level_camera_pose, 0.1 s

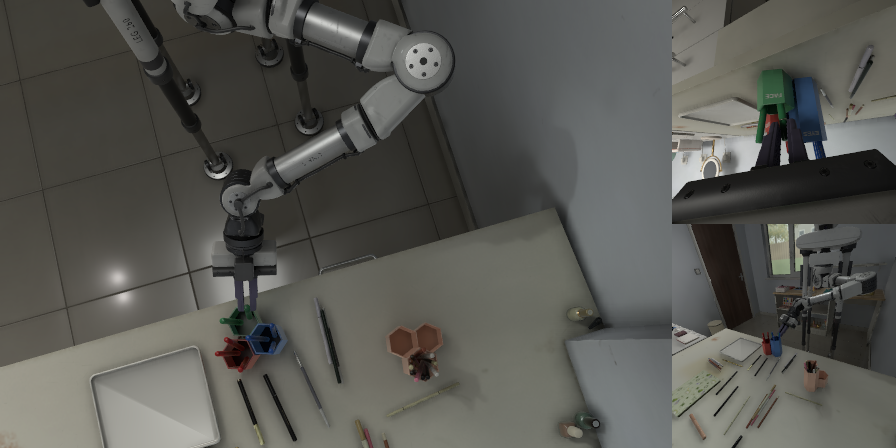R -175 1159 78, -3 63 -77, 99 10 4, 11. Camera 1258, -1 98 19, 100 1 0
R456790269497563423599510504011

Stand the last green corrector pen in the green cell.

R456790269497563423599510504026
